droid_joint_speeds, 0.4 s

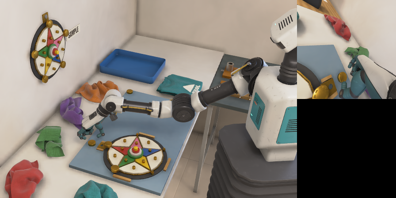R joints 47 13 48 22 -60 -21, 659 -337 851, -1 1 -100, 99 17 -1, 29, tips 16 16 107, 16 78 107, 7 43 74, -10 40 66, -21 39 59. Torso joints 381. Base. Camera 621 958 1938, -14 -82 -55, -99 13 5

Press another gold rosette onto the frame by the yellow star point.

[0.05, 0.01, -0.13, 0.02, 0.07, -0.05, 0.69, 0.000, 0.000, 0.000, 0.000, 0.000, 0.000, 0.000, 0.000, 0.000, 0.000, 0.000, 0.000, 0.000, 0.000, 0.000, 0.000, 0.000, 0.000, 0.000]
